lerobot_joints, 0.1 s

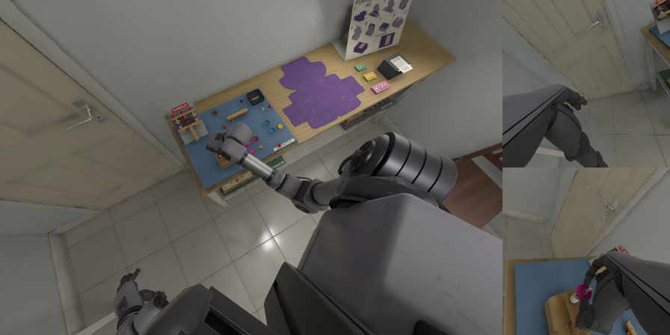R joints 0 1 104 8 -67 -12, 481 -253 946, 0 0 -100, 98 19 0, 13, tips 15 26 108, 22 64 110, 5 43 69, -12 41 61, -27 39 55. L joints -14 6 128 4 -77 4, 390 290 1015, 0 0 -100, -100 0 0, 96, tips 15 12 123, 26 -105 124, 5 -106 125, -16 -106 122, -40 -102 103. Torso joints 626. Base. Camera 187 -45 1710, 16 -27 -95, -86 -51 0
{"right_j1.pos": 0.3, "right_j2.pos": 0.6, "right_j3.pos": 103.5, "right_j4.pos": 7.7, "right_j5.pos": -67.3, "right_j6.pos": -11.6, "right_grip.pos": 13, "right_thumb_x.pos": 15.3, "right_thumb_y.pos": 26.0, "right_thumb_z.pos": 108.2, "right_index_x.pos": 22.4, "right_index_y.pos": 63.9, "right_index_z.pos": 109.5, "right_middle_x.pos": 5.0, "right_middle_y.pos": 43.5, "right_middle_z.pos": 68.7, "right_ring_x.pos": -11.5, "right_ring_y.pos": 41.3, "right_ring_z.pos": 60.7, "right_little_x.pos": -27.3, "right_little_y.pos": 38.5, "right_little_z.pos": 55.2, "left_j1.pos": -13.7, "left_j2.pos": 6.3, "left_j3.pos": 128.0, "left_j4.pos": 4.1, "left_j5.pos": -77.2, "left_j6.pos": 4.0, "left_grip.pos": 100, "left_thumb_x.pos": 15.0, "left_thumb_y.pos": 12.0, "left_thumb_z.pos": 123.1, "left_index_x.pos": 25.9, "left_index_y.pos": -105.4, "left_index_z.pos": 124.4, "left_middle_x.pos": 5.0, "left_middle_y.pos": -106.2, "left_middle_z.pos": 125.3, "left_ring_x.pos": -16.1, "left_ring_y.pos": -106.4, "left_ring_z.pos": 121.7, "left_little_x.pos": -39.7, "left_little_y.pos": -102.0, "left_little_z.pos": 103.2, "t1.pos": 625.7, "forward.pos": 0.0, "left.pos": 0.0, "turn_left.pos": 0.0}

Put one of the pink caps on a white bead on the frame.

{"right_j1.pos": 0.0, "right_j2.pos": 0.5, "right_j3.pos": 100.7, "right_j4.pos": 7.8, "right_j5.pos": -64.3, "right_j6.pos": -12.0, "right_grip.pos": 11, "right_thumb_x.pos": 15.5, "right_thumb_y.pos": 27.4, "right_thumb_z.pos": 107.2, "right_index_x.pos": 22.5, "right_index_y.pos": 61.4, "right_index_z.pos": 108.6, "right_middle_x.pos": 5.0, "right_middle_y.pos": 43.5, "right_middle_z.pos": 69.1, "right_ring_x.pos": -11.4, "right_ring_y.pos": 40.8, "right_ring_z.pos": 61.4, "right_little_x.pos": -27.0, "right_little_y.pos": 37.9, "right_little_z.pos": 55.7, "left_j1.pos": -13.7, "left_j2.pos": 6.3, "left_j3.pos": 128.0, "left_j4.pos": 4.1, "left_j5.pos": -77.2, "left_j6.pos": 4.0, "left_grip.pos": 100, "left_thumb_x.pos": 15.0, "left_thumb_y.pos": 11.9, "left_thumb_z.pos": 123.1, "left_index_x.pos": 25.9, "left_index_y.pos": -105.4, "left_index_z.pos": 124.4, "left_middle_x.pos": 5.0, "left_middle_y.pos": -106.2, "left_middle_z.pos": 125.3, "left_ring_x.pos": -16.1, "left_ring_y.pos": -106.4, "left_ring_z.pos": 121.7, "left_little_x.pos": -39.7, "left_little_y.pos": -102.0, "left_little_z.pos": 103.2, "t1.pos": 625.7, "forward.pos": 0.3, "left.pos": 0.0, "turn_left.pos": 0.0}
